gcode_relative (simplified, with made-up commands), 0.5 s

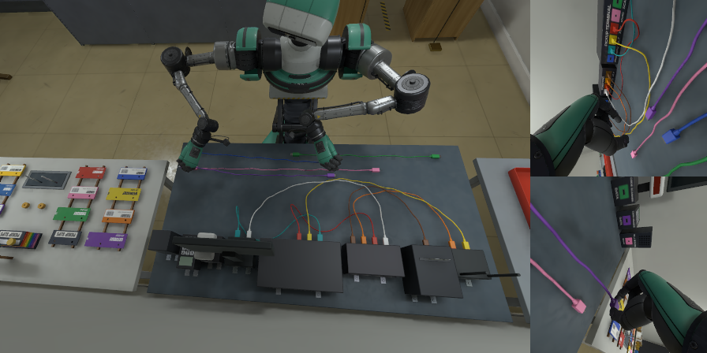R 485 -468 78, -2 -70 -71, 100 -2 0, 4, tips 15 33 124, 16 60 125, 6 45 63, -10 43 56, -22 42 51. L 460 154 88, 0 69 -72, -100 0 -1, 14, tips 15 -27 125, 15 -67 125, 6 -43 74, -10 -41 66, -21 -39 59. Base. Camera 911 -23 939, -41 -11 -91, -7 99 -8

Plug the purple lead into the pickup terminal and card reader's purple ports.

T1 G91 G1 X0.0 Y-0.4 Z-0.2 A0.0 B0.0 C0.0 S0.0
T2 G91 G1 X0.0 Y0.0 Z0.0 A0.0 B0.0 C0.0 S14.2
M100 (base) 1.9 -123.3 -0.1
